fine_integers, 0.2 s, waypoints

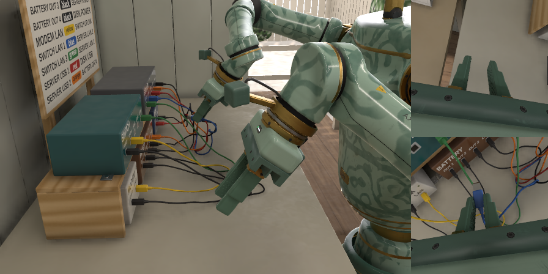R 522 -79 992, 51 -25 -82, -45 -90 0, 15. L 481 402 1041, 58 0 -81, 1 -100 0, 29. Base. Camera 506 859 1324, 0 -92 -39, -100 1 -2
52210,-7854,99160,27992,-6597,8786,1474,48086,40199,104142,29884,102,9635,2874,0,0,0

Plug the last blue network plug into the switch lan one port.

54697,-3107,100502,29319,-3137,9293,0,48106,40196,104168,29876,97,9642,2874,20,1,3
